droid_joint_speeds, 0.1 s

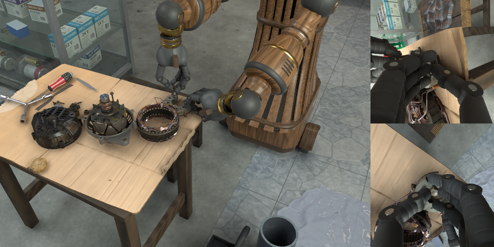R joints 9 -6 95 -7 -103 -135, 494 -196 564, 0 0 -100, -69 72 0, 8, tips 0 -11 145, 23 4 145, 0 15 147, -23 6 145. L joints 36 -14 26 45 -81 -117, 513 -111 526, -30 -79 -54, 20 50 -84, 0, tips 0 7 144, 23 -3 145, 0 -7 147, -23 -8 147. Torso joints 582. Camera 1271 288 1242, -64 -37 -68, -48 88 -2

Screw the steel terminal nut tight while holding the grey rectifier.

[-0.02, -0.02, 0.02, -0.02, -0.01, 1.74, 1.00, 0.000, -0.013, 0.003, 0.000, 0.000, 0.000, 0.000, 0.000, 0.000, 0.000, 0.000, 0.000, 0.00, 0.00, 0.00, 0.00, 0.00, 0.00, 1.00, 0.000, 0.000, 0.000, 0.000, 0.000, 0.000, 0.000, 0.000, 0.000, 0.000, 0.000, 0.000, 0.000]
